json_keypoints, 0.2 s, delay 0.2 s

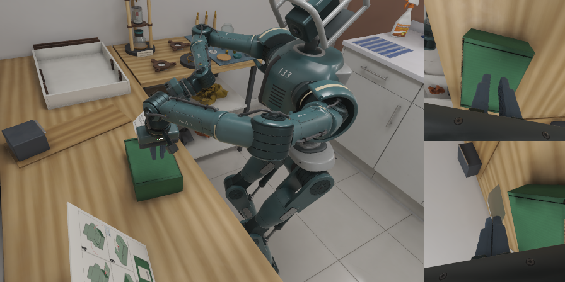R 522 -51 1014, 85 18 -50, -49 -9 -86, 0. L 521 167 994, 4 -21 -98, 98 20 0, 14. Base. Camera 507 849 1614, -17 -75 -64, -98 16 7
{"right": {"points": [420.6, -72.8, 1074.7, 527.1, -50.5, 1023.0, 517.2, -52.4, 1005.7]}, "left": {"points": [515.7, 192.2, 1111.0, 537.9, 170.1, 993.9, 504.2, 163.3, 993.8]}, "base": [0.0, 0.0, 0.000]}

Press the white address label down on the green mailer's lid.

{"right": {"points": [413.5, 12.0, 1073.7, 520.0, 34.4, 1022.1, 510.1, 32.5, 1004.8]}, "left": {"points": [515.5, 191.9, 1111.2, 537.8, 169.8, 994.2, 504.1, 162.9, 994.1]}, "base": [0.1, 0.0, 0.000]}
